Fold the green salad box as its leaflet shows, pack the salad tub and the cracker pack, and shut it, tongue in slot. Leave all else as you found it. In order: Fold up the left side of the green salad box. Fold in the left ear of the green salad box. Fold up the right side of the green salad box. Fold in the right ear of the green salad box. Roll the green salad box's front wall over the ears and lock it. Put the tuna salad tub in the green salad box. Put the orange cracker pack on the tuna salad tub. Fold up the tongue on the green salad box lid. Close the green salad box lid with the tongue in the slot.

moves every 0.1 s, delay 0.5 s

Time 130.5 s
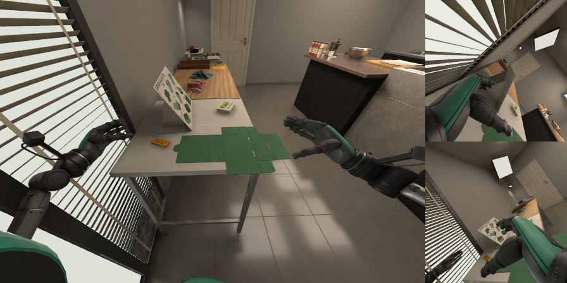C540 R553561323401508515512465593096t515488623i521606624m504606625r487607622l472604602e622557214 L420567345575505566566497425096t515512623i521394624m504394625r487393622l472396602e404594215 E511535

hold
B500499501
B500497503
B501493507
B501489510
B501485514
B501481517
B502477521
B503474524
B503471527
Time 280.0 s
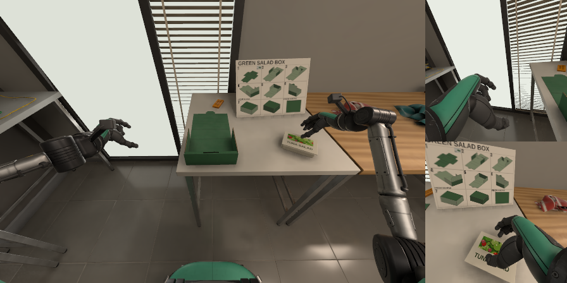C544 R594595360458588520543500590056t515513624i521591625m504576625r487593621l472604602e593587251 L423584342529581552550533420051t515499624i515408626m506456574r490459566l478461560e370538230 E500539

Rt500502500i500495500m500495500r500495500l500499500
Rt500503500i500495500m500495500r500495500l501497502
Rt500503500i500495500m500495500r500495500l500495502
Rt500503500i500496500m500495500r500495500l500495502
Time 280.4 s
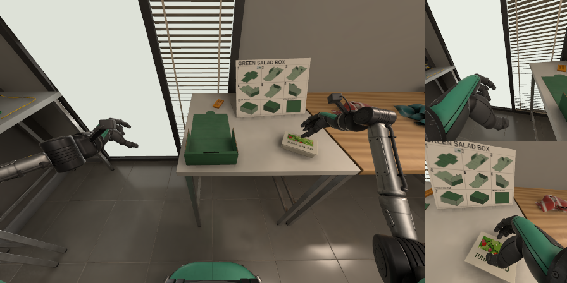C544 R594595360458588520543500590046t515516624i521583625m504570625r487587621l472601604e593587251 L423584342529581552550533420051t515499624i515408626m506456574r490459566l478461560e370538230 E500539

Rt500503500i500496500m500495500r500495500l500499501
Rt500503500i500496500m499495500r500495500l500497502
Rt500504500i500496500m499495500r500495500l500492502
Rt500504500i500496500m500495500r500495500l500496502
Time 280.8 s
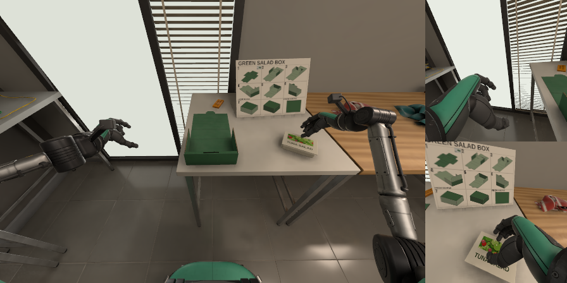C544 R594595360458588520543500590036t515519624i521577625m504564625r487580621l473598606e593587251 L423584342529580552550533420051t515499624i515408626m506456574r490459566l478461560e370538230 E500539

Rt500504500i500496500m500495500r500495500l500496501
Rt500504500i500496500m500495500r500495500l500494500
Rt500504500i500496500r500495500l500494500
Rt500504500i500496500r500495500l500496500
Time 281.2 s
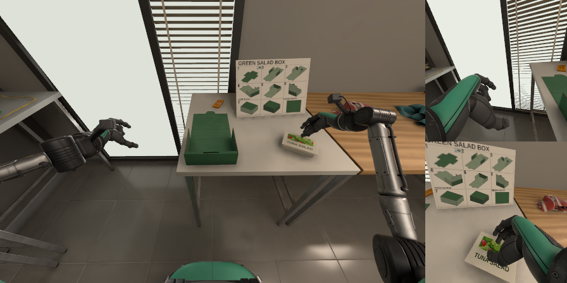C544 R594595360458588520543500590027t515522624i521571625m504558625r487574621l472593608e593587251 L423584342529580552550533420051t515499624i515408626m506456574r490459566l478461560e370538230 E500539

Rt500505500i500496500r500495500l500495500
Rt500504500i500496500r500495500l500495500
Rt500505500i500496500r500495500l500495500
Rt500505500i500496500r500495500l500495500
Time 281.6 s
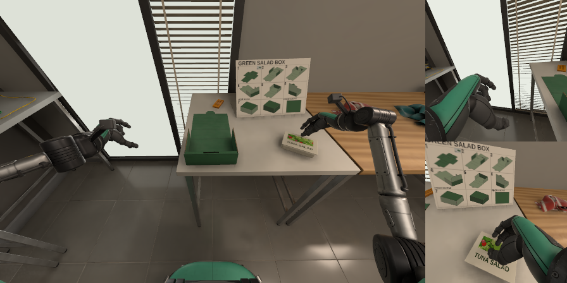C544 R594595360458588520543500590018t515526625i521567625m504552626r487569621l473586609e593587251 L423584342529580552550533420051t515499624i515408626m506456574r490459566l478461560e370538230 E500539

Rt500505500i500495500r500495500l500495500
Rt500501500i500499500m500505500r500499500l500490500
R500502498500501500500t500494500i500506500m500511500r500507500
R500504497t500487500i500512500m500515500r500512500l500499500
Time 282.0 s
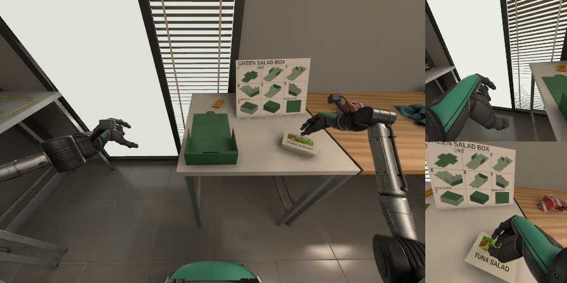C544 R594595360458588520543500590010t515532625i521562625m504550625r487562621l473579609e593587251 L423584342529580552550533420051t515499624i515408626m506456574r490459566l478461560e370538230 E500539

R500506496500502500500t500483500i500516500m500516500r500516500l500509500
R500507496500502500500t500482500i500517500m500516500r500517500l501513500
R500507496500502500500t500482500i500518500m500517500r500513501l500517500
R500507496500502500500t500482500i500518500m500520500r500518500l501514499
